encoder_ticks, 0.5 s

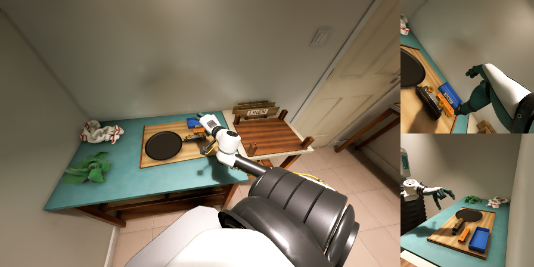R joints -23 45 124 -23 -38 54, 442 -377 1003, 58 -26 -77, 80 3 60, 90, tips 15 -7 124, 24 97 126, 6 100 125, -10 40 66, -21 39 60. Torso joints 392. Base. Head -38 47. Camera 59 -55 1493, 53 -42 -74, -62 -79 1
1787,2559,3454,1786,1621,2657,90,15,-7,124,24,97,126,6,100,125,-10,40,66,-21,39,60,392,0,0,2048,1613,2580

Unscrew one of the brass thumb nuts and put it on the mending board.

1900,2389,3455,1851,1462,2575,48,15,16,124,24,74,126,6,77,125,-10,40,66,-21,39,60,391,0,0,2048,1615,2580
